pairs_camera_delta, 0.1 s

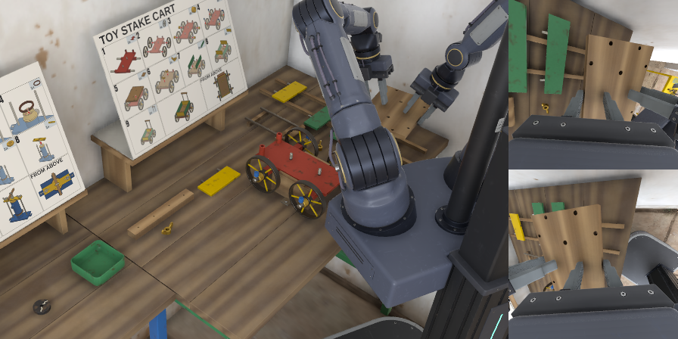R 429 -148 1812, -36 59 72, 77 62 -12, 38. L 332 -192 1852, 25 85 47, 82 7 -56, 38. Base. Camera 1967, 6 -77 -64

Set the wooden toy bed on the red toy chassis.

R: position x=-27 y=-4 z=-16 rotation rx=+1.2 ry=-7.5 rz=-5.2 grip=-2 | L: position x=-26 y=+11 z=-31 rotation rx=-0.2 ry=-6.0 rz=-6.6 grip=-2 | base forward=+0 left=+0 turn_left=+0.0
